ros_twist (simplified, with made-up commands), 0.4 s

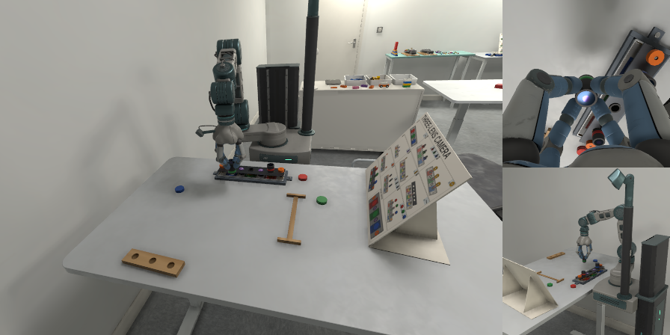R 421 -99 118, 1 -1 -100, -93 36 -1, 24, tips 0 -21 157, 21 0 157, 0 22 157, -22 0 157. Base. Camera 1165 189 568, -82 -23 -52, -23 97 -7

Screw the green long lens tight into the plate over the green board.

twist: {linear: {x: -0.169, y: 0.089, z: 0.025}, angular: {x: 0.00, y: -0.01, z: 0.58}}
gripper: {position: 0.009}
thumb: {thumb_x: 0.000, thumb_y: 0.000, thumb_z: 0.000}
index: {index_x: 0.000, index_y: 0.000, index_z: 0.000}
middle: {middle_x: 0.000, middle_y: 0.000, middle_z: 0.000}
ring: {ring_x: 0.000, ring_y: 0.000, ring_z: 0.000}
cmd_vel: {linear: {x: 0.000, y: 0.000}, angular: {z: 0.000}}
